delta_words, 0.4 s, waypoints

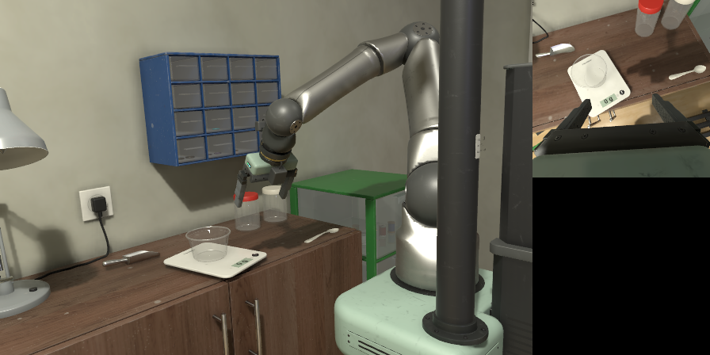R -24 225 997, -27 84 47, 87 0 49, 110. Camera 403, -1 18 98, 100 6 0

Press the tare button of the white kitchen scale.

R up 3 tipaway 0
